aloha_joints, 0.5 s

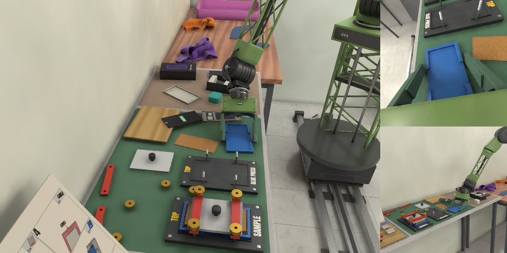R joints 6 62 90 -75 -39 -145, 1080 36 835, 57 55 -62, 69 -72 0, 91. Torso joints 708. Base. Camera 1780 542 1470, -57 -60 -57, -73 69 0
[0.108, 1.086, 1.570, -1.312, -0.674, -2.531, 0.88, 0.708, 0.000, 0.000, 0.000]

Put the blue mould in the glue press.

[0.108, 1.087, 1.570, -1.310, -0.674, -2.533, 0.73, 0.708, 0.000, 0.000, 0.000]
